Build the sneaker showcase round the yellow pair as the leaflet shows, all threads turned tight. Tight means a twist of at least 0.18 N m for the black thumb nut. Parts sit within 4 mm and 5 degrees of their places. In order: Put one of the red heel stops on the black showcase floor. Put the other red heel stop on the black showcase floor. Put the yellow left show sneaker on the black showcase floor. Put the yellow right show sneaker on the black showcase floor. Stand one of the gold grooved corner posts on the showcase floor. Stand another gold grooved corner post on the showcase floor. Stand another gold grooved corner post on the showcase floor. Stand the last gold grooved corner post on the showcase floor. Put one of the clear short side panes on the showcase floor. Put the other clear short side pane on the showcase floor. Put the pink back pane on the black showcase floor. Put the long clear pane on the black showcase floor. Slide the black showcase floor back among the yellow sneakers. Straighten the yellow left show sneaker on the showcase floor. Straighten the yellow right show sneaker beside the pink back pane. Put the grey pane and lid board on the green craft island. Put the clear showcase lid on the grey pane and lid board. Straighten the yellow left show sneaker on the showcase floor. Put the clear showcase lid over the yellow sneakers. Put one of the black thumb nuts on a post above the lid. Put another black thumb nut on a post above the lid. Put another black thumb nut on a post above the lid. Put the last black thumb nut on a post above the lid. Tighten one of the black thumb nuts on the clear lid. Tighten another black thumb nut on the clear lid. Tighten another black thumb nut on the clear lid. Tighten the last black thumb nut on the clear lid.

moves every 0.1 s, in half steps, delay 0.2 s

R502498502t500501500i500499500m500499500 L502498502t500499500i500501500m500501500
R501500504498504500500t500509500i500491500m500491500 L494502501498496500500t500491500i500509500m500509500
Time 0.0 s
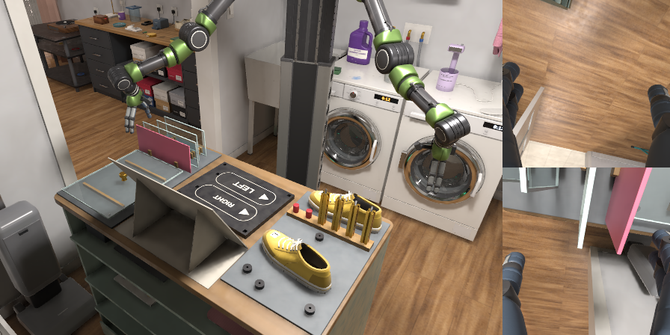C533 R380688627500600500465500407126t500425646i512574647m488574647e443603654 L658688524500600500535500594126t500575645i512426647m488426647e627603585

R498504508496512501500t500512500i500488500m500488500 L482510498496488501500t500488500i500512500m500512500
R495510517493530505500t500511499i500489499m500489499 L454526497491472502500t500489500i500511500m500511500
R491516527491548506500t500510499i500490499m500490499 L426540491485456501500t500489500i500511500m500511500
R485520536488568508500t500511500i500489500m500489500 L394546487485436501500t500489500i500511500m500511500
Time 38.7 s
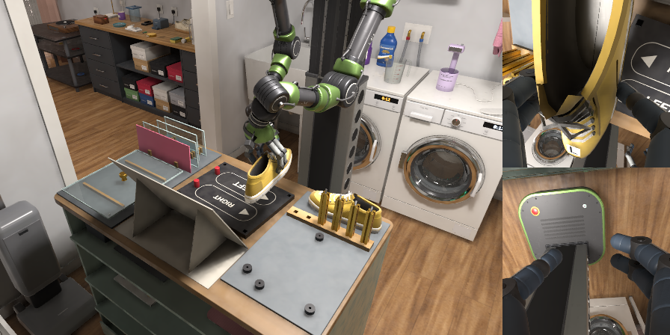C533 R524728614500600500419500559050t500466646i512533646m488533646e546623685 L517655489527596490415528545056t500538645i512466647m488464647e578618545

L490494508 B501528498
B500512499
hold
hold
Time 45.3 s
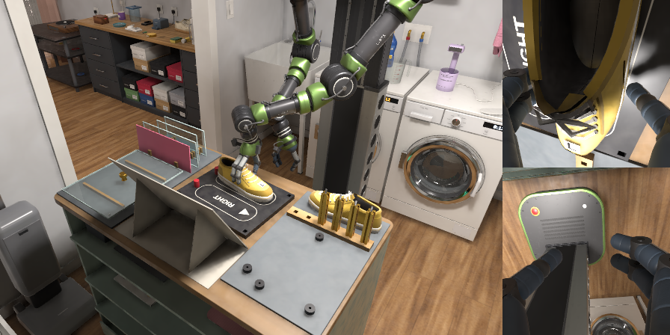C533 R539727602500600500419500559050t500466646i512533646m488533646e562623673 L496703545483595473562532572085t500552646i512449647m488450647e575616562

L502502500t500499500i500501500m500501500
Lt500493500i500506500m500506500
Lt500485498i500513499m500512499
Lt500479497i500518498m500517498
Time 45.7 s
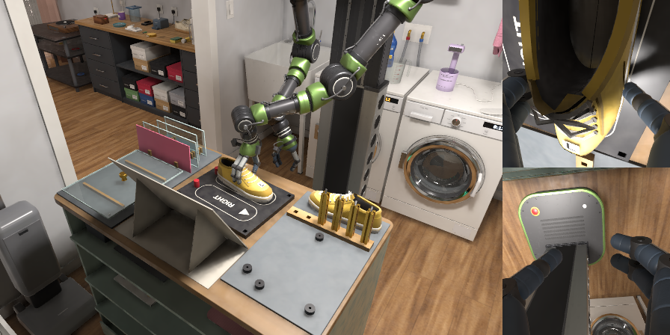C533 R539727602500600500419500559050t500466646i512533646m488533646e562623673 L496703545483595473562532572075t500546646i512455646m488454647e575616562

hold
Lt500480497i500520498m500520498
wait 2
L506496501m500517498
L508492500500502500500
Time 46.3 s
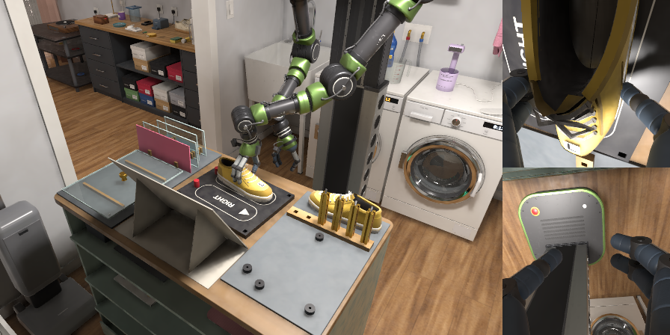C533 R539727602500600500419500559050t500466646i512533646m488533646e562623673 L496703545483595473562532572067t500542645i512458646m488458646e575616562

Lt500478497i500517498m500517498
L506496499
L506500499
L506504501
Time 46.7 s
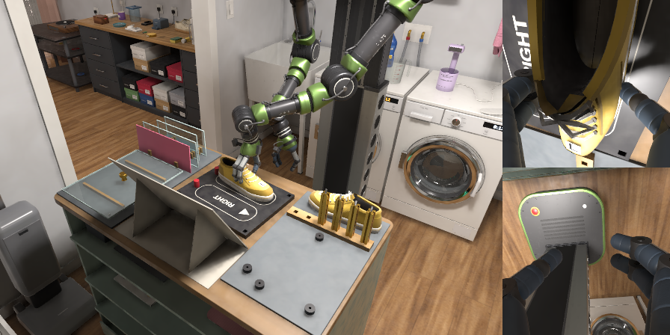C533 R539727602500600500419500559050t500466646i512533646m488533646e562623673 L497703545483595473562532572063t500541645i512462646m488461647e576617562

hold
hold
Lt500481496i500515498m500515497
hold
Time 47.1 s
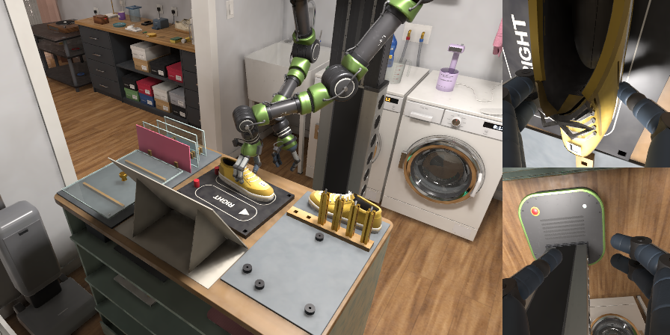C533 R539727602500600500419500559050t500466646i512533646m488533646e562623674 L497703545483595473562532571059t500538645i512463646m488462647e576617562

Lt500479495i500517497m500517497
Lt500485497i500512498m500512498
L502498500t500495500i500504500m500504500
L502496500t500501500i500498500m500498500
Lt500503500i500496500m500497500
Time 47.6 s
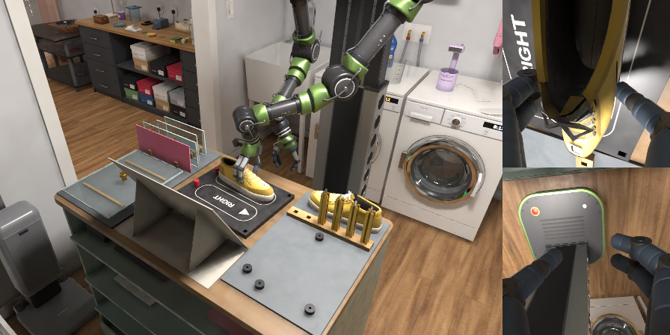C533 R539727602500600500419500559050t500466646i512533646m488533646e562623673 L497703545482595473562532571055t500537645i512465645m488464646e577617562

Lt500504500i500495500m500495500
Lt500504500i500495500m500495500
Lt500511500i500489501m500489500
Li500490501
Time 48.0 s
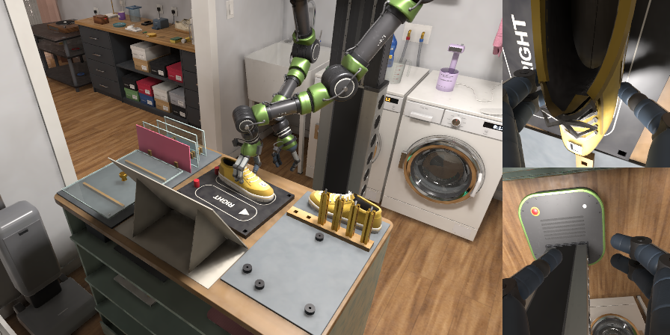C533 R539727602500600500419500559050t500466646i512533646m488533646e562623673 L497703545483595473562532572063t500541645i512461646m488461646e576617562

hold
Lm500497500
Rt500496500i500504500m500504500 L502496500
Rt500487500i500513500m500513500 L502486500
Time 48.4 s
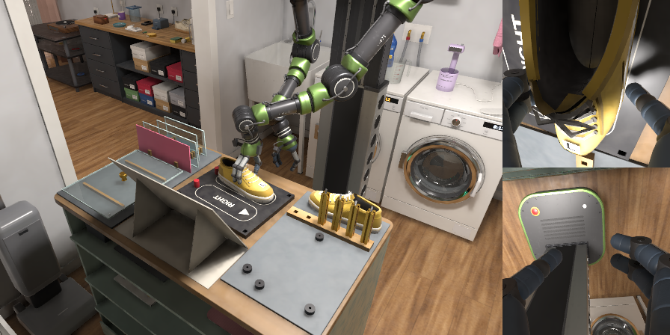C533 R539727602500600500419500559050t500466646i512533646m488533646e562623673 L497703545483595473562532572083t500551645i512451647m488451646e576617562

Rt500480500i500520500m500520500 L504470501
Rt500482500i500519500m500519500 L504444501
L502420500500502500500
L500406500500504500500
